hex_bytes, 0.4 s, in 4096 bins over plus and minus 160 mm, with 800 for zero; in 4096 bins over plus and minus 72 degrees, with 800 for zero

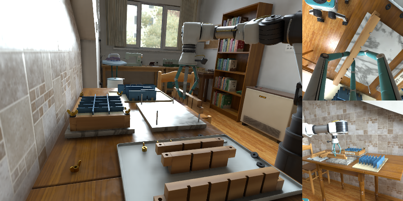R 173 188 817, 1 100 1, -97 1 -26, 25, tips 0 -16 200, 17 11 199, -16 11 199. Base. Camera 288, 1 26 97, 100 -5 0

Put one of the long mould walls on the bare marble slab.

80A7F697F812807804F0D800800800800800800800800800800800800
